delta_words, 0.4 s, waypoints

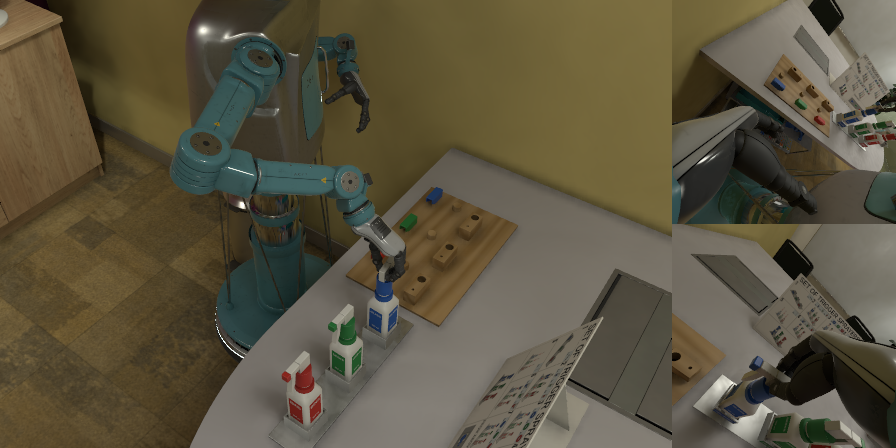R 96 1054 968, 0 100 1, 79 1 -61, 9, tips 15 35 124, 22 58 125, 5 60 125. L 17 1097 1598, -46 22 -86, -77 -58 27, 96, tips 15 12 123, 21 -106 124, 4 -106 125. Base. Camera 1281, -1 69 72, 100 1 0

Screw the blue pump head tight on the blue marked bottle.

R right 1 down 1 near 3 cw 48 close 9t502517494i499492497m500494498 L right 0 B500500500
